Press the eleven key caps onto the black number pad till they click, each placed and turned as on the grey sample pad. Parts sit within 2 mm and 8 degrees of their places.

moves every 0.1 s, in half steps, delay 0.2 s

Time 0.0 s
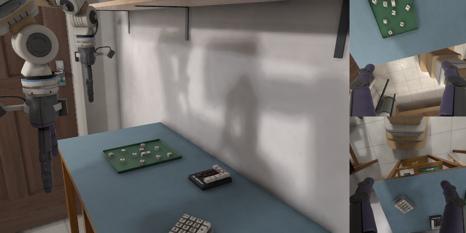C518 R438568384500600500472500596126t500426646i500574647e448488332 L431557491500600500528500404126t500575646i500426647e377477480

R498498497 L498496497
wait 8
L498498497t500499500i500501500
L498500497t500488500i500512500
hold
L498500497t500489500i500511500
Lt500493500i500511500
Lt500494500i500511500
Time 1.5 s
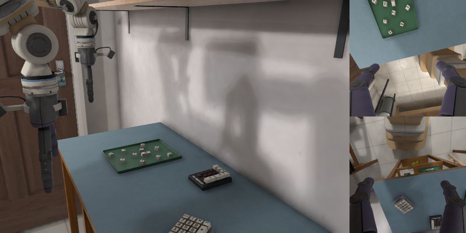C518 R438568384500600500472500596126t500426646i500574647e448488332 L431557491500600500528500404110t500563646i500437647e377477481

Lt500495500i500511500
Lt500495500i500511500
Lt500493500i500511496
L498494497t500492499i500511491
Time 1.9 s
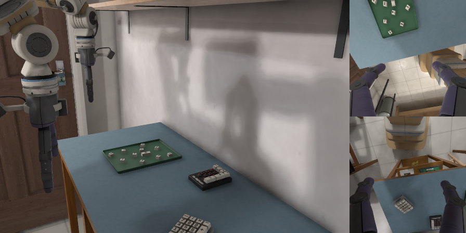C518 R438568384500600500472500596126t500426646i500574647e448488332 L431557491500600500528500404090t500556646i500449647e377477481

L497492495t500492499i500513484
Lt500492497i500511488
Lt500492494i500511493
Lt500492491i500510498
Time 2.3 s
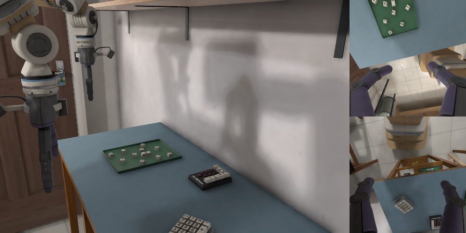C518 R438568384500600500472500596126t500426646i500574647e448488332 L430557490500600500528500404064t500546646i500466635e376477481

Lt500488487i500506499
Lt500489490i500506499
Lt500492494i500505499
Lt500495498
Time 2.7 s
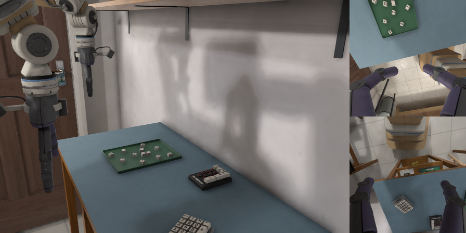C518 R438568384500600500472500596126t500426646i500574647e448488332 L430557490500600500528500404041t500533634i500476631e376477481

R498494497 L498494497t500495500i500502500
R498484497e505500504 L498484497t500495500e504474488
R498468497e510494507 L498466497t500496499i500501499e504446478
R499454496e507480507 L499450496t500495498i500505498e504430475
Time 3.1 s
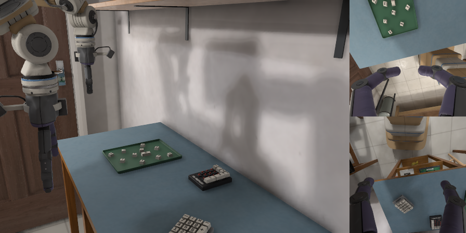C518 R438568384500600500471500596126t500426646i500574647e448488332 L430557490500600500528500404029t500525630i500480630e376477481

R498444497e499462506 L499442496t500501500i500501500e504430475
R499438498e495450503 L498438497t500499500i500504499e505430472
R498446497e494452502 L498444497t500501501i500499501e505440479
R498452497e497456502 L498452497t500498501i500498501e505448487
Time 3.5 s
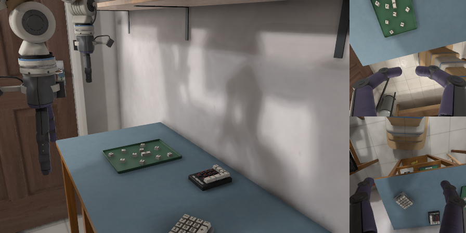C518 R438558384500600500471500596126t500426646i500574647e449483332 L431547490500600500528500404023t500522629i500482630e376464475

R498460497e500462503 L499460498i500497501e507456495
R499456498e500458503 L499454498t500499500e506458498
R498458497e500460503 L498456497e504460502
R498468497e502466503 L497468495e505466507
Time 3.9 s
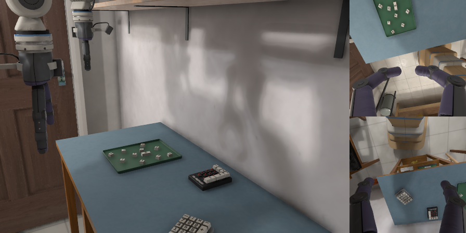C518 R438549384500600500472500596126t500426646i500574647e449474332 L430537490500600500528500404023t500521630i500481630e377452472

L498486497
hold
R499498496
hold
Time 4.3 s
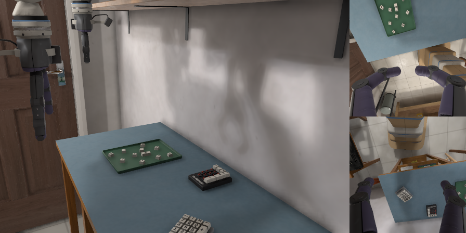C518 R438544384500600500471500596126t500426646i500574647e449467333 L430533490500600500528500404024t500521630i500480630e377445473

hold
hold
L498498497500498500500
L497502500499492498500
L496506505497482495500
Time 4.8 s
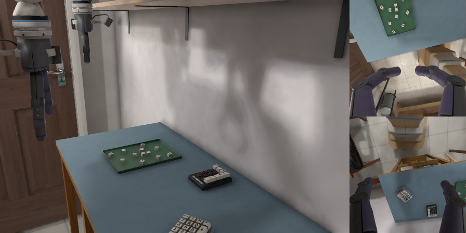C518 R438544384500600500471500596126t500426646i500574647e449467333 L430533490500600500528500404024t500521630i500480630e377446473

L494512509494472492500
L493516515493464490500
L494524516490454490500
L493530517487446489500
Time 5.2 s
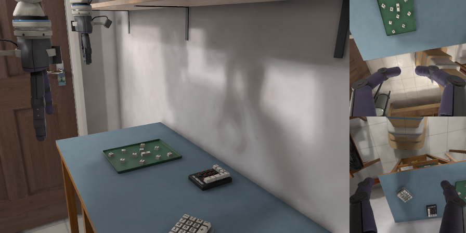C518 R438544384500600500471500596126t500426646i500574647e449467333 L430534492503600498538497408024t500521630i500480630e375448476

L493536517485438489500
L493542517480430489500
L492550516475422489500e458558544
L492556513472414488500
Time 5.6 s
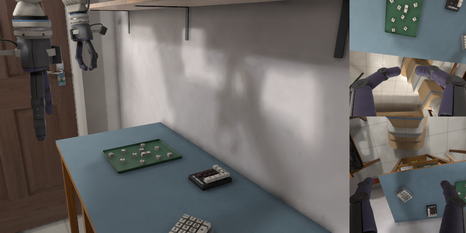C518 R438544384500600500472500596126t500426646i500574647e449467333 L430541496512599491569485429024t500521630i500480630e368455484

L494564509466406490500
L495570503460402492500
L497576500454398494500
L501582494450394496500
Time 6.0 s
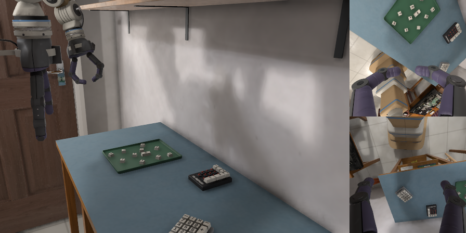C518 R438544384500600500472500596126t500426646i500574647e449467332 L429553499527595483594470484024t500521630i500480630e358469493

L506588491449394497500
L510596486449396494500
L512602482451398493500e456640490
L517604476455402495500e464648474
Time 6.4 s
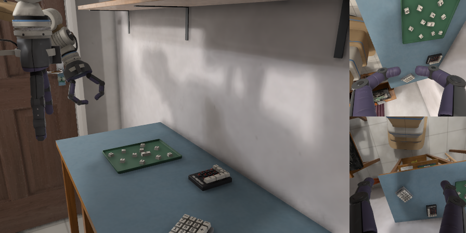C518 R438544384500600500472500596126t500426646i500574647e449467332 L430570499545587478576475560024t500521630i500480630e347492499

L522606462455406495500
R498498497 L527600449456412497500
L534588441459414497500
L547570442459414494500e516630425
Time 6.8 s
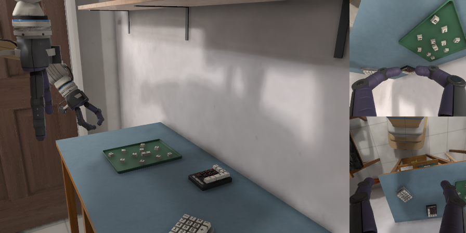C518 R438544384500600500471500596126t500426646i500574647e449467332 L435592494561578487517503598024t500521630i500480630e340521494

L560544457464414491500e527620417
L568518479469412490500e544606413
L568494503471408491500e558592412
L558478520473406492500e568578413
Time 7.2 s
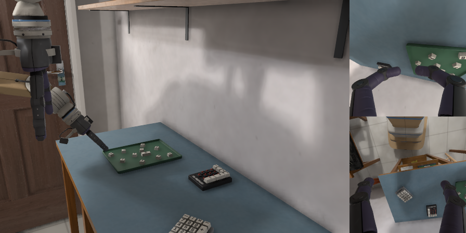C518 R438544384500600500472500596126t500426646i500574647e449467332 L444607485567574503460532586024t500521630i500480630e342547480

L541476523472408495500e575562415
L523478511468414500500e577546418
L508484494463422507500e579532425
L499492474461432511500e576520434
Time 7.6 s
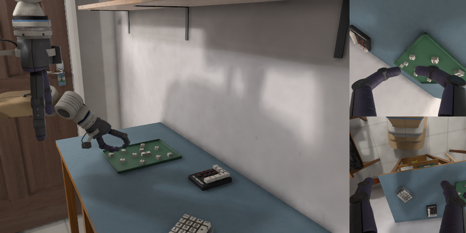C518 R438544384500600500471500596126t500426646i500574647e449467333 L456605488560575529421549537024t500521630i500480630e355563462

L494494457459442512500
L492496444460452513500
L493494439463462514500
L493494439468468513500
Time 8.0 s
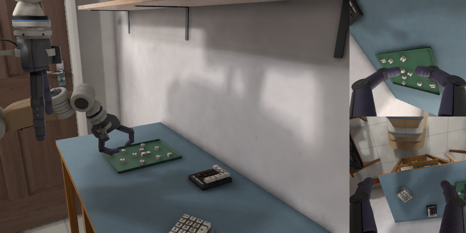C518 R438544384500600500472500596126t500426646i500574647e449467333 L457605484542585531413548486024t500521630i500480630e370569446

L496492446472476512500
L496492456478484511500
L497492468485490506500
L496494481492496503500
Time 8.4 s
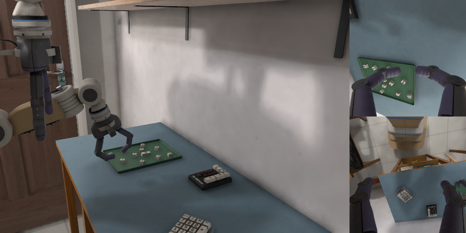C518 R438544384500600500472500596126t500426646i500574647e449467333 L455604471527595515418531451024t500521630i500480630e379568437

L499494491497498502500
hold
hold
hold
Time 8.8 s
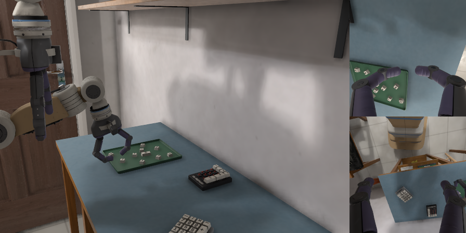C518 R438544384500600500472500596126t500426646i500574647e449467333 L455604466523597509420524446024t500521630i500480630e382568435

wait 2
B500501497
B500502490
B499503481
B498505472
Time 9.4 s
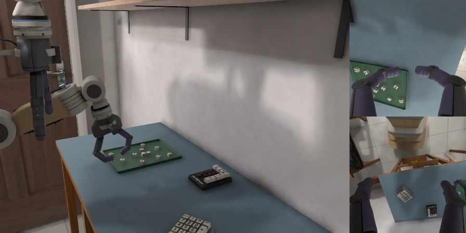C518 R438544384500600500472500596126t500426646i500574647e449467333 L455604466523597509420524446024t500521630i500480630e382568435

B498507462
B498509453
L499498498 B498510445
B498512438
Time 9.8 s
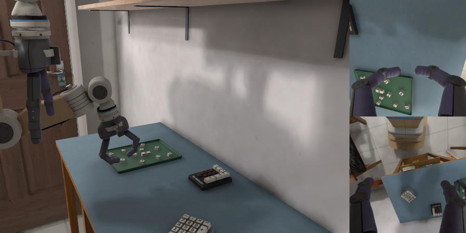C518 R439544381500600500479500598126t500426646i500574647e446467329 L462604461523597507416524452024t500521630i500480630e387568436

B498513432
B497514426
B497514422
B497516416
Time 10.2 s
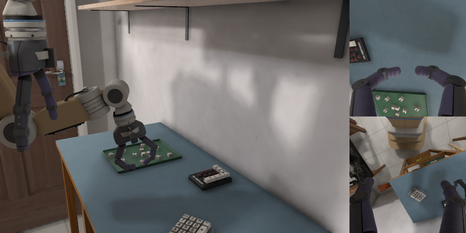C518 R440544373500600500496500600126t500426646i500574647e438467321 L477604449524597503409524467024t500521630i500480630e398568436

B497516415
B497516415
B497516414
B497516414
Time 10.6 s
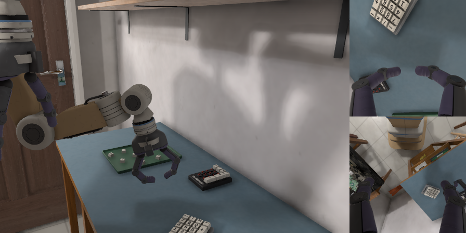C518 R439544363500600500520500598126t500426646i500574647e424467313 L492604428524597497403524489024t500521630i500480630e413568434

B497516417
B497516419
B498515422
B498513428
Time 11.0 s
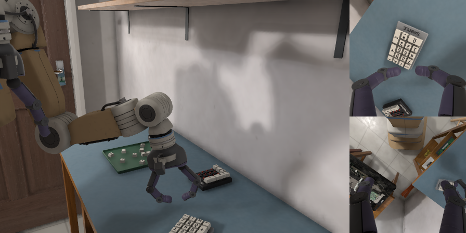C518 R435544353500600500543500591126t500426646i500574647e409467307 L502604403523597492404524513024t500521630i500480630e427568428

B498512435
B497511440
B498510448
B498508456
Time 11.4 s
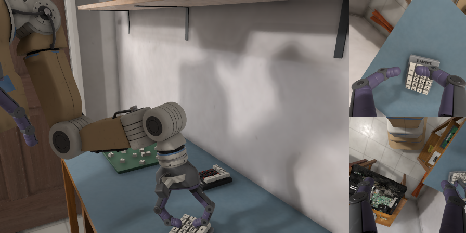C518 R431544345500600500560500580126t500426646i500574647e396467306 L507604380521597487408524533024t500521630i500480630e439567420

B499507465
B499505475
B499503485
hold
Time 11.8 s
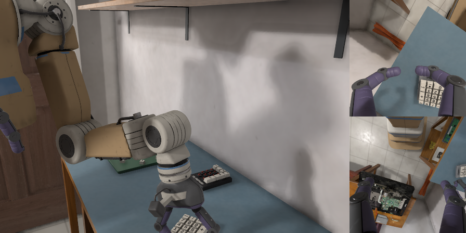C518 R427544341500600500570500571126t500426646i500574647e387467307 L507604366519597484414524544024t500521630i500480630e444568414

hold
hold
hold
L494514513505498505500t500499500
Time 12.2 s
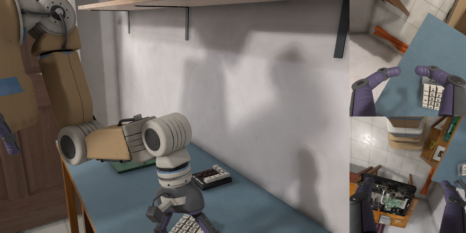C518 R426544340500600500572500569126t500426646i500574647e385467307 L506604363518597484415524547024t500521630i500480630e445568413

L488528530510496513500t500497499i500504499
L478534558512494516500t500497500i500503500
L469524581512492514500t500498499i500504499
L463514606512488514500t500501500i500500501
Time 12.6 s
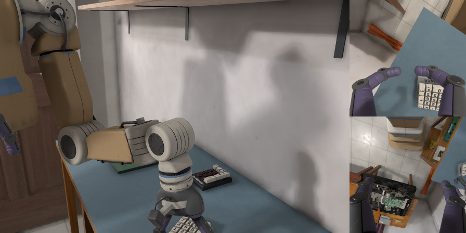C518 R426544340500600500572500569126t500426646i500574647e385467307 L505608367513598488413517546021t500519630i500482630e445568413

L457506621512486514500t500499499i500503499
L454500630509484509500t500501501i500500501
L454498628507484503500t500499501
L454496630504484501500
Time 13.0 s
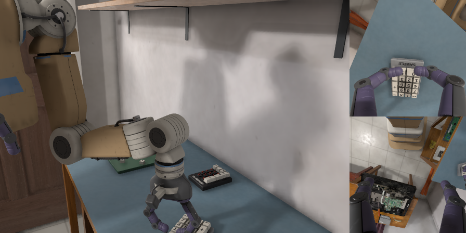C518 R426544340500600500572500569126t500426646i500574647e385467307 L497611389504600496408505539017t500518629i500484630e438571420

L452498634504486499500i500499500
L454498628504486499500
L454498628504484499500
L454496630504484499500
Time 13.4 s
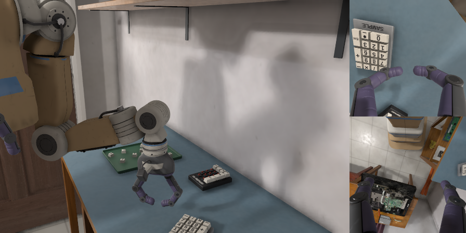C518 R426544340500600500572500569126t500426646i500574647e385467307 L488611416504600498404504529017t500518630i500484631e423572428

L454496634504484501500
L454496632504486501500e478496515
L456498630504486501500e489498520
L456498630504486501500
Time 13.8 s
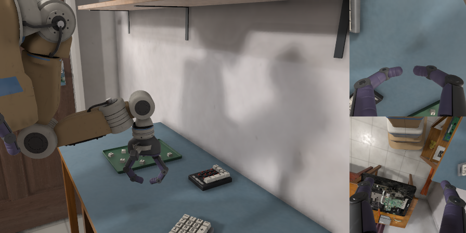C518 R426544340500600500572500569126t500426646i500574647e385467307 L479611443503600499402503518018t500518630i500483631e413571430

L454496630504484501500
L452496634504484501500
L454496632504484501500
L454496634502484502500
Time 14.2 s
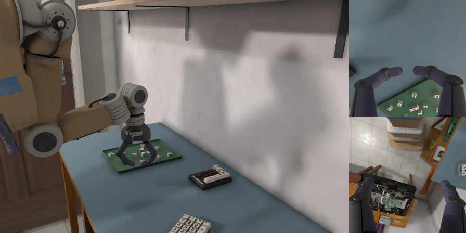C518 R426544340500600500572500569126t500426646i500574647e385467307 L470611469503600501400503508018t500518630i500483631e413571432

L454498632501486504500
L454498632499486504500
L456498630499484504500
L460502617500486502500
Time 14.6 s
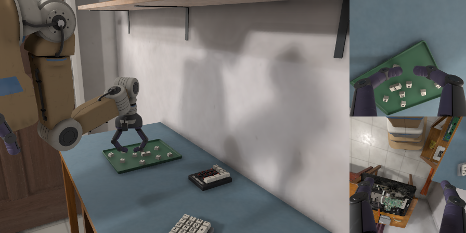C518 R426544340500600500572500569126t500426646i500574647e385467307 L460612496501600500400501498018t500518630i500483631e421571441

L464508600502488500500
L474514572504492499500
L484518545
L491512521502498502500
